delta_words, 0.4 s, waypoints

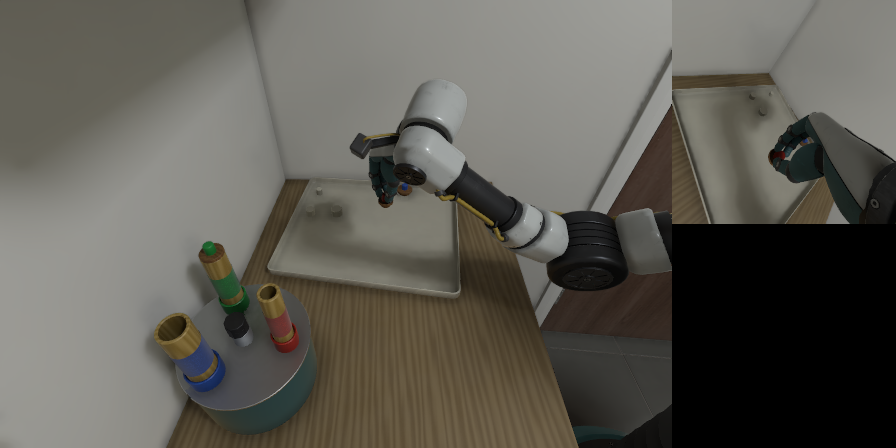R 62 399 524, 0 100 0, -37 0 93, 7, tips 15 36 125, 23 57 125, 6 58 126, -10 43 56, -22 41 51. Base. Camera 1325, -6 67 74, 100 9 0

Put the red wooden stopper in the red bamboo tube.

R left 87 up 55 near 116 ccw 17 close 7t500512496i499495498m500494497r500500500l500500500
